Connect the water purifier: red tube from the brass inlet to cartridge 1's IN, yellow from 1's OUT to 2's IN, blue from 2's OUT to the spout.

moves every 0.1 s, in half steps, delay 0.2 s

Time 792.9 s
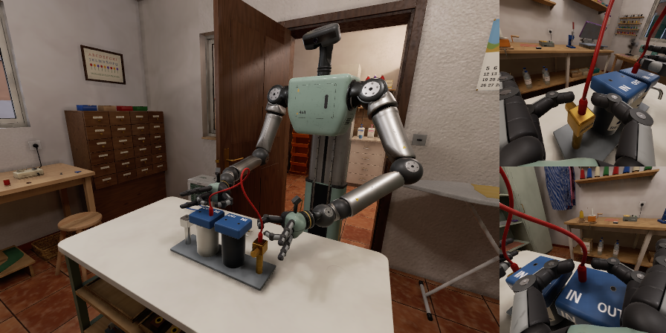C515 R467581425489504401401495510023t500479629i523602629m500519630r477603629e514567563 L511591403408504460460495591023t500521629i523399631m500481630r477398629e644553449

R506490559 L553492525
R506488572499502501500 L562486526499498501500
R502482582500508503500 L570478527496494499500e560478502
R499470592499514504500 L574466525493492499500
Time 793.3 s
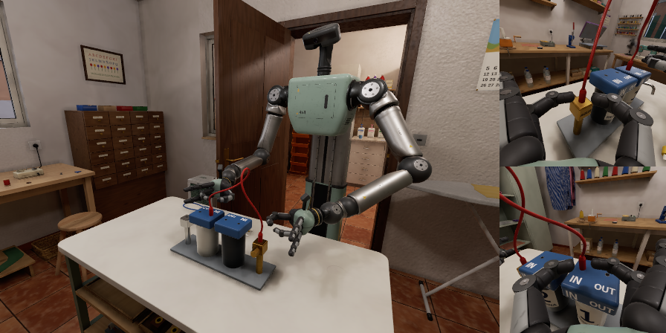C515 R468579436489504401401495511022t500479629i523602629m500519630r477603629e517569575 L521590408409504460460495591023t500521629i523399631m500481630r477398629e655550451

R502458598498518506500 L574450525490488499500
R505452600499522507500 L571438525487484497500
R507446597499524507500 L562428526487484497500
R510442597498526509500 L558422525487484497500
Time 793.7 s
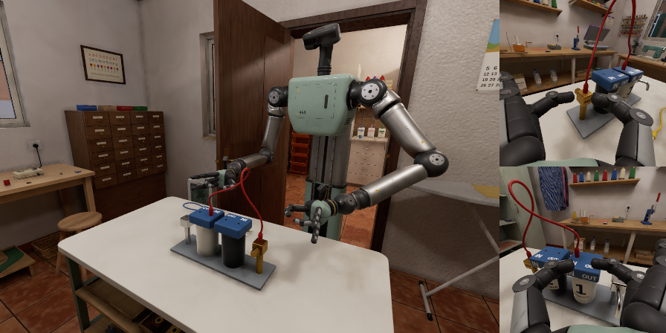C515 R468573456478503403403491522022t500479629i523602629m500519630r477603629e528569592 L537581413412503453453501588023t500521629i523399631m500481630r477398629e669544452

R516442594498524509500 L553422525488484495500
R518442594499522507500 L550420528488484495500e534472501
R521444594500520506500 L550422531490486496500e530472502
R524450585499516504500 L546430530491488498500e527476505
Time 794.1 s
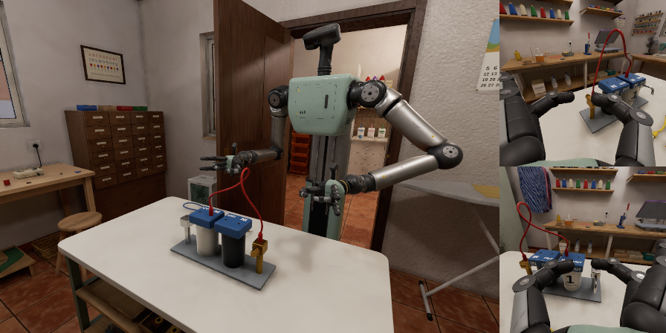C515 R471560478460501408409485539022t500479629i523602629m500519630r477603629e546565608 L550564418418502442443511581023t500521629i523399631m500481630r477398629e679536453

R521460570499512504500 L537444528494492498500
R513474546499508501500 L525466520496494499500
R504488522 L512482508
hold
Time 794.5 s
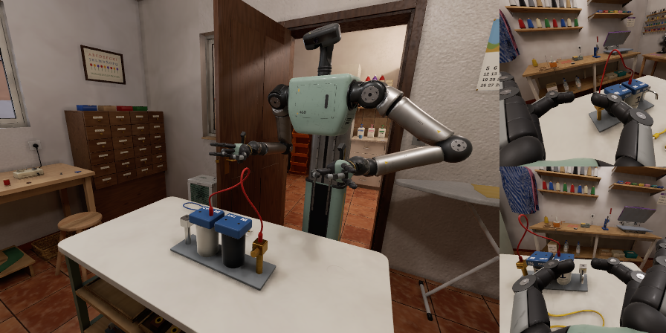C515 R475551494451500413414482549022t500479629i523602629m500519630r477603629e558558618 L559551424423501436437517576023t500521629i523399631m500481630r477398629e684532454

R499500499
L499500501
hold
hold
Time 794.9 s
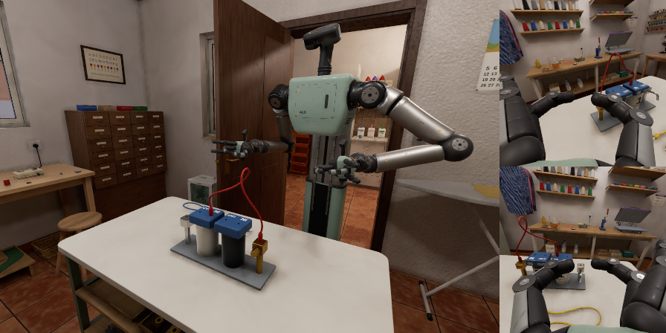C515 R475550496450500414415483550022t500479629i523602629m500519630r477603629e558558618 L560550424424500435436518575023t500521629i523399631m500481630r477398629e684532454

L499500504
L499502504
hold
hold
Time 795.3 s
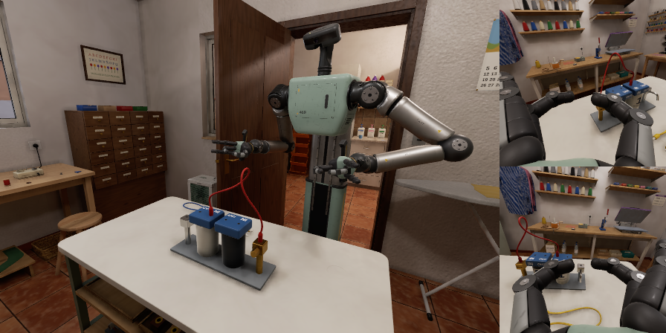C515 R475550496450500414415483550022t500479629i523602629m500519630r477603629e558558618 L560550425424500435436517575023t500521629i523399631m500481630r477398629e684532454

hold
L500498503 B500499497
B500494484
B500486466
B499480452
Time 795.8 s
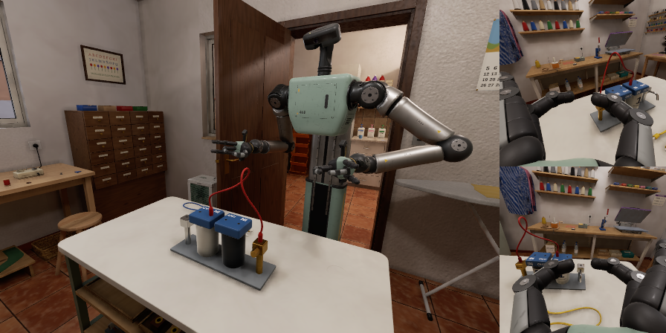C515 R475550497449500414415483550022t500479629i523602629m500519630r477603629e559558619 L559550425423500436437517576023t500521629i523399631m500481630r477398629e681532453

B499478447
B499480452
B500486466
B500495485
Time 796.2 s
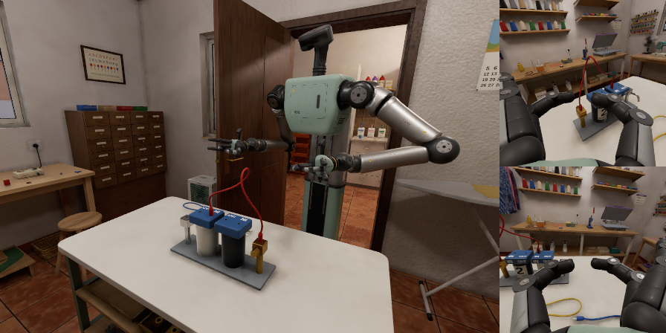C515 R461550520437500422423483562022t500479629i523602629m500519630r477603629e563558630 L534550438415500448448518584023t500521629i523399631m500481630r477398629e659533448

hold
hold
hold
hold
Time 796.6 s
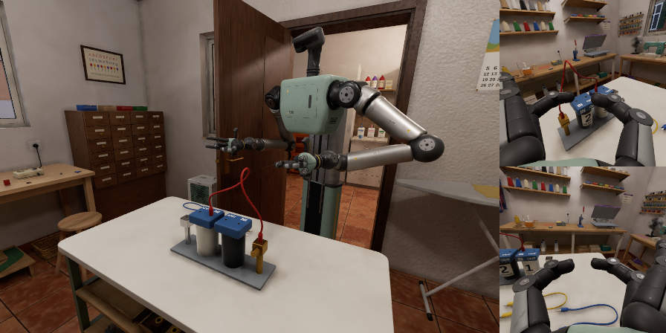C515 R459550527434500425426483565022t500479629i523602629m500519630r477603629e564558631 L528550441413500451452517586023t500521629i523399631m500481630r477398630e656532447

hold
hold
hold
hold
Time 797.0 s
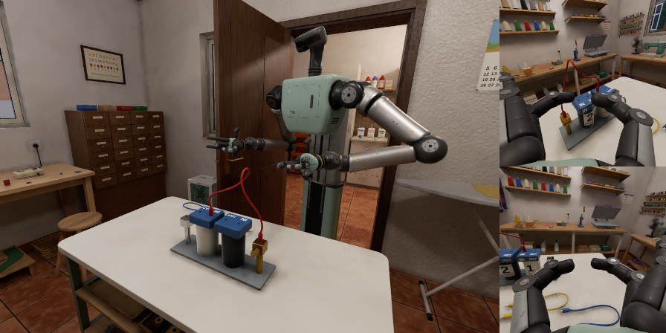C515 R459550527434500425426483565022t500479629i523602629m500519630r477603629e564558631 L528550442413500451452518586023t500521629i523399631m500481630r477398630e656532447

L482510511501506496500t500498500i500498498m500502500
L456524525505512488500t500498499i500499499m500504499
L433542539509520481500t500492496i500501501m500512494r500503503
L418558550510524477500t500499499i500498498m500502499r500500499
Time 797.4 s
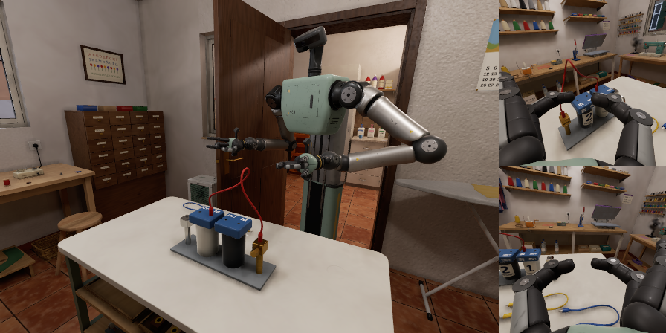C515 R459550527434500425426483565022t500479629i523602629m500519630r477603629e564558631 L525552443411502454455518587021t500521629i523399631m500482630r477398630e654534446

L417570552510526471500t500500501i500497497m500497502r500499499
L420576552511526467500
L428580548510524461500i500496497
L436582545509522460500e428510476
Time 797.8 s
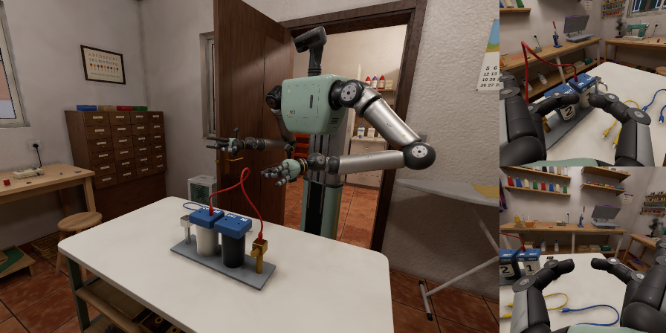C515 R459550527434500425426483565022t500479629i523602629m500519630r477603629e564558631 L508566453407522470474518595015t500518628i523400632m500485630r477398630e642540445

L445582544507522458500i500497497
L454578540506520457500i500499499
L467572535503518454500
L475570531501518453500
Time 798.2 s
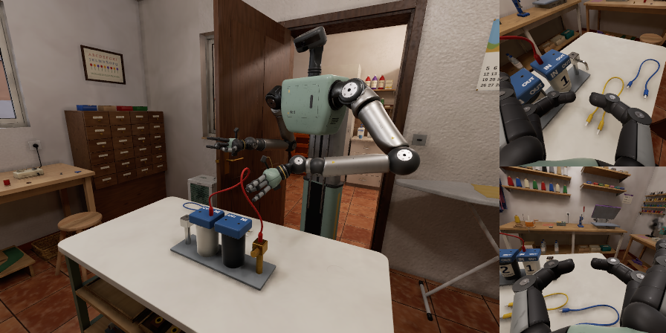C515 R459550527434500425426483565022t500479629i523602629m500519630r477603629e564558631 L494584463414550487494516598018t500519629i523397629m500482631r477397629e626543441

L486566528500518455500
L494562524497518455500e405506504
L500558521496518454500e400502510
L507556519494520455500e399500517
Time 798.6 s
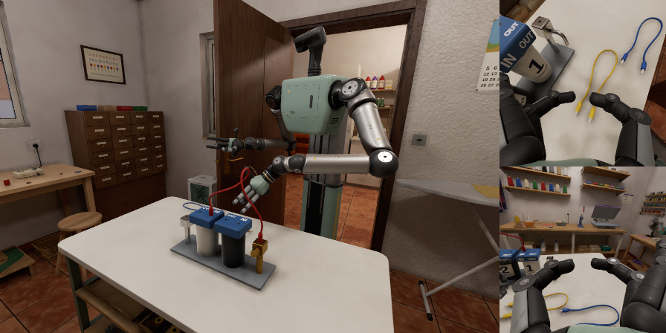C515 R459550527434500425426483565022t500479629i523602629m500519630r477603629e564558631 L489600469435576497511514598019t500519629i523397629m500482631r477397629e607545441

L512564516492522455500
L516570512489522458500
L513558506490516472500
L509542505495508485500
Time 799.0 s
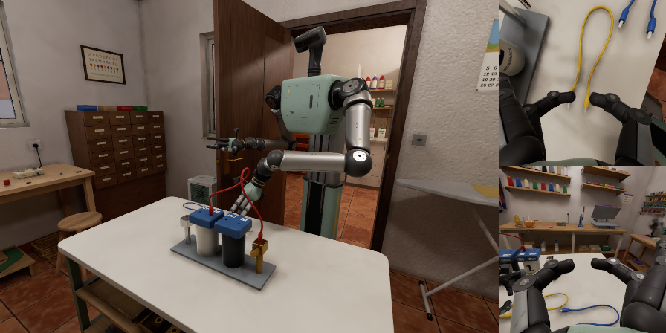C515 R459550527434500425426483565022t500479629i523602629m500519630r477603629e564558631 L491614472462592500530513595019t500519629i523397629m500482631r477397629e587546446

L506520502
hold
L503500500
hold
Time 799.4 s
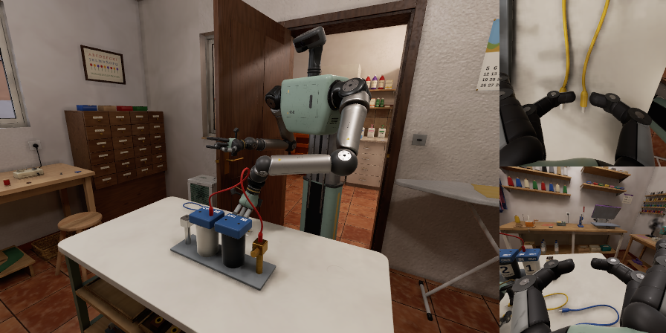C515 R459550527434500425426483565022t500479629i523602629m500519630r477603629e564558631 L492622473472596499536512592019t500519629i523397629m500482631r477397629e584546448

L501502501
L503514500
L501528499
L501532499
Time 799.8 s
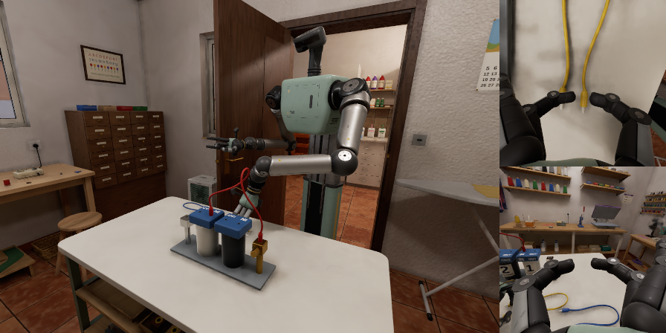C515 R459550527434500425426483565022t500479629i523602629m500519630r477603629e564558631 L492623473472596499536512592019t500519629i523397629m500482631r477397629e584546448

L503528500
L503524500
L501518501
L501510501
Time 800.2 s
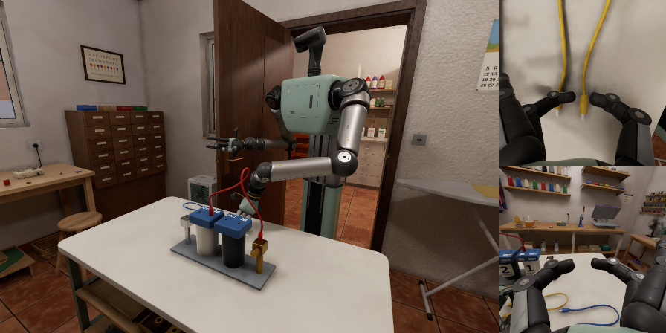C515 R459550527434500425426483565022t500479629i523602629m500519630r477603629e564558631 L493630472472596499536512592019t500519629i523397629m500482631r477397629e585548449

hold
Lt500501500
hold
Lt500499501m500502500
